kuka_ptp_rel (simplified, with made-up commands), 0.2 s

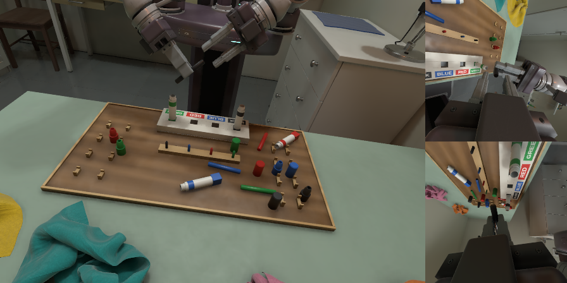R joints 2 18 24 117 77 46 8, 402 -45 207, 13 70 -71, -96 -9 -26, 11. L joints -4 15 10 133 93 44 -74, 385 12 251, 24 -71 -66, 0 -68 73, 35. Torso joints 715. Base. Camera 941 51 465, -75 -1 -66, -12 99 12

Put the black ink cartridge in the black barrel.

R: PTP_REL {A1 0.01, A2 0.07, A3 -0.02, A4 -0.07, A5 -0.04, A6 0.01, A7 0.04}
R: GRIP(0.2)
L: PTP_REL {A1 -2.72, A2 1.73, A3 2.63, A4 -1.59, A5 6.96, A6 -0.27, A7 -5.24}
